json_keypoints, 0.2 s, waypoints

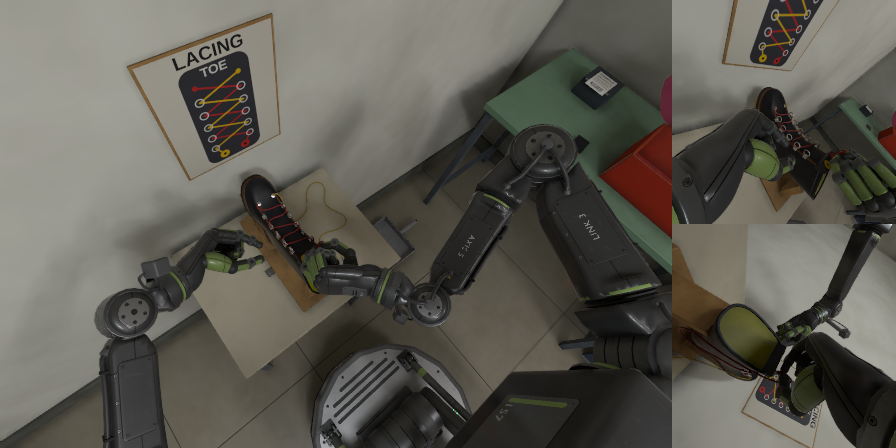R 476 -4 225, 96 -18 -20, 18 98 -5, 0, tips 16 38 107, 19 53 109, 7 45 64, -10 43 56, -22 42 51. L 532 89 208, -46 -79 -42, -89 42 17, 6, tips 15 -32 124, 16 -62 125, 7 -43 74, -10 -40 66, -22 -39 60. Base. Camera 314 154 800, 27 -34 -90, -62 -78 11
{"right": {"points": [360.0, 18.0, 249.0, 473.7, -13.9, 225.8, 477.3, 5.8, 224.8], "thumb": [16.1, 37.5, 106.5], "index": [19.3, 52.6, 108.8], "middle": [6.7, 44.5, 63.6], "ring": [-10.3, 42.8, 56.3], "little": [-21.7, 41.6, 50.9]}, "left": {"points": [586.9, 183.9, 257.4, 520.8, 94.9, 209.7, 543.6, 84.0, 205.3], "thumb": [15.2, -32.2, 123.8], "index": [15.7, -62.4, 125.5], "middle": [6.5, -43.3, 74.3], "ring": [-9.8, -40.4, 66.3], "little": [-21.6, -39.3, 59.9]}, "base": [0.0, 0.0, 0.000]}

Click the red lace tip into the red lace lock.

{"right": {"points": [359.9, 16.9, 247.4, 473.3, -16.7, 224.1, 477.4, 6.2, 222.8], "thumb": [18.1, 31.5, 106.5], "index": [18.3, 62.6, 107.7], "middle": [5.7, 44.5, 71.6], "ring": [-10.3, 41.8, 62.3], "little": [-21.7, 40.6, 56.9]}, "left": {"points": [587.2, 183.8, 257.2, 521.0, 94.8, 209.6, 544.0, 83.9, 205.1], "thumb": [14.9, -31.8, 123.8], "index": [16.1, -62.5, 125.4], "middle": [6.1, -43.3, 74.2], "ring": [-9.8, -40.4, 65.9], "little": [-21.3, -39.5, 59.6]}}
